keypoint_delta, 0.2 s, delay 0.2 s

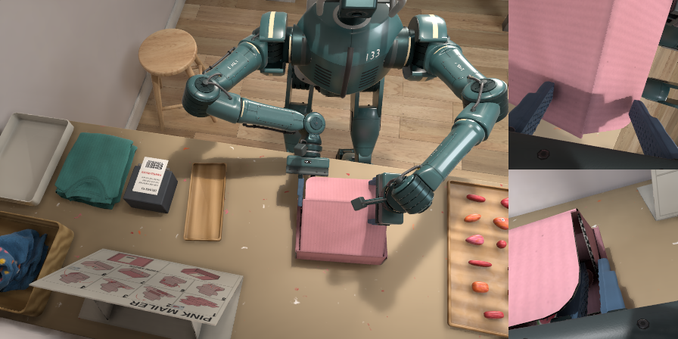R 66 998 389, -11 40 -91, -99 4 14, 13. L 231 938 362, -13 94 30, 9 -29 95, 85. Base. Camera 1114, -6 90 44, 100 7 0

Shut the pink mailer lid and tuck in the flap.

R486482512505519512530517504 L501502500498500496499499505 B500500500
